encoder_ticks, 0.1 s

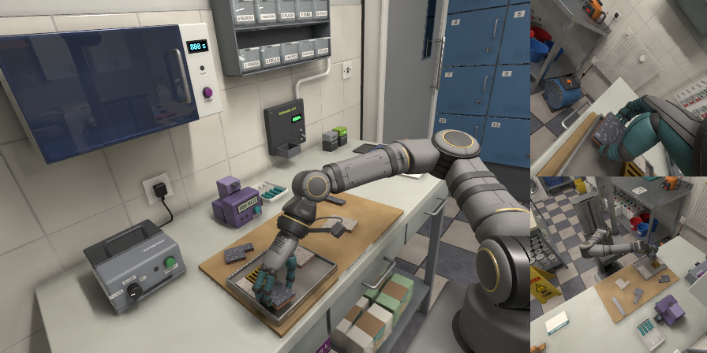R joints 55 70 98 118 -45 47 -35, 381 220 57, 1 14 -99, 1 99 14, 45, tips 13 10 105, 17 67 105, 3 68 105. Torso joints 496. Base. Camera 61 484 494, 69 -59 -41, -69 -72 -13
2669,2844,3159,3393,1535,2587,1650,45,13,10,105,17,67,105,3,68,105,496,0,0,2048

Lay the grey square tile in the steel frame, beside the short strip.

2663,2849,3148,3389,1533,2589,1642,30,14,32,101,18,53,102,3,61,103,496,0,0,2048
